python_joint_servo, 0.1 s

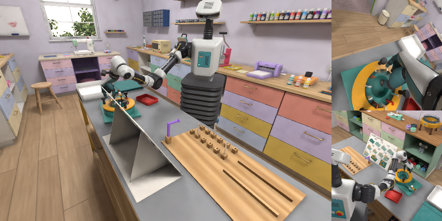R joints 53 22 71 -18 -113 71, 542 -490 120, 1 9 -100, -8 -99 -9, 27, tips 15 17 124, 15 75 125, 6 43 74, -10 40 66, -21 39 59. Torso joints 270. Base. Camera 1279 151 504, -83 -31 -46, -35 94 1
arm.servo_j([0.923, 0.381, 1.245, -0.322, -1.970, 1.238])
arm.gripper.move(0.027)
arm.move_thumb(0.015, 0.017, 0.124)
arm.move_index(0.015, 0.075, 0.125)
arm.move_middle(0.006, 0.043, 0.074)
arm.move_ring(-0.010, 0.040, 0.066)
arm.move_little(-0.021, 0.039, 0.059)
torso.move(0.270)
base.move(0.000, 0.000, 0.000)

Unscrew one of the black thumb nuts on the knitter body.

arm.servo_j([0.992, 0.379, 1.112, -0.343, -1.933, 1.293])
arm.gripper.move(0.028)
arm.move_index(0.015, 0.075, 0.126)
arm.move_ring(-0.010, 0.040, 0.065)
